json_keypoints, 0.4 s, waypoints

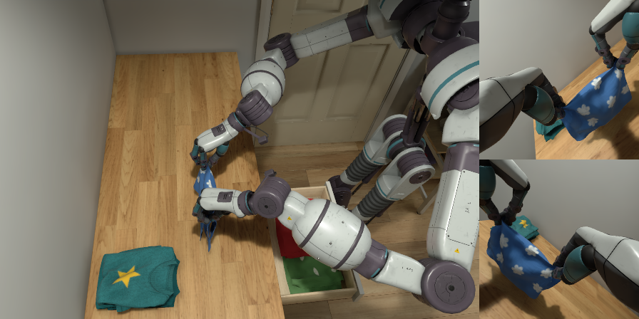R 703 111 1019, 25 5 -97, 94 24 25, 0, tips 23 42 154, 30 62 155, 9 63 156. L 704 304 1022, 25 -6 -97, -93 25 -26, 0, tips 21 -45 153, 30 -62 155, 6 -58 152. Base. Camera 726 866 2019, -11 -60 -79, -99 11 5
{"right": {"points": [673.4, 104.0, 1134.7, 693.7, 108.1, 1016.1, 712.6, 112.9, 1021.2], "thumb": [23.2, 41.9, 154.2], "index": [29.5, 62.2, 154.8], "middle": [8.5, 62.7, 155.6]}, "left": {"points": [673.5, 311.3, 1137.8, 694.6, 306.1, 1019.4, 713.3, 301.1, 1024.6], "thumb": [20.9, -44.8, 152.7], "index": [29.9, -62.5, 154.9], "middle": [6.4, -57.8, 151.5]}, "base": [0.0, 0.0, 0.000]}

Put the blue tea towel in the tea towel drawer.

{"right": {"points": [650.1, 176.2, 1131.9, 677.5, 182.0, 1014.8, 695.8, 186.8, 1021.1], "thumb": [25.6, 80.9, 138.0], "index": [28.5, 37.8, 142.9], "middle": [7.0, 49.7, 148.0]}, "left": {"points": [651.2, 386.5, 1135.8, 678.7, 379.5, 1018.8, 697.0, 374.6, 1025.1], "thumb": [26.1, -78.7, 137.5], "index": [27.6, -37.3, 142.5], "middle": [6.8, -52.1, 148.3]}, "base": [0.0, 0.1, 0.000]}
